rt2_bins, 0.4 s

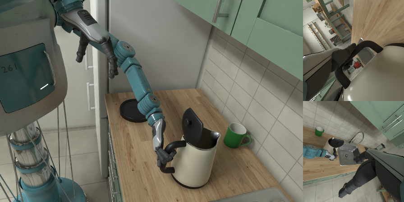R 410 22 446, 0 0 -100, 100 0 0, 96, tips 15 -12 123, 21 106 124, 4 106 125. L 665 146 138, 96 7 -27, -3 99 16, 0, tips 66 -96 78, 23 -60 92, 5 -49 82. Camera 767 -378 713, -34 75 -57, 87 48 11

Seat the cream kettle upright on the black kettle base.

0 128 128 128 128 128 128 0 128 128 128 128 128 128 128 128 128 129 127 137 137 128 128 255 128 128 128 128 130 126 128 129 126
